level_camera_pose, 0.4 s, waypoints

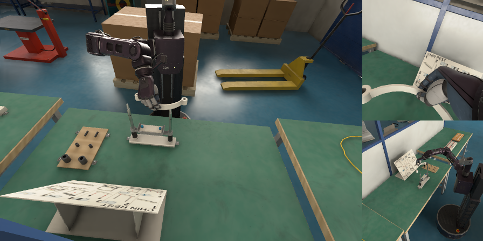R -62 420 464, 39 92 -3, -11 1 -99, 0, tips 12 35 103, 17 47 105, 3 47 105, -8 34 55, -18 33 50. Base. Camera 741, 4 73 68, 100 -6 0
R484605366539592497489501401000t500500500i500500500m500500500r500500500l500500500 B500500500

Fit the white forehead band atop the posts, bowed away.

R472609369540592497490501400000t500510496i500494498m500496498
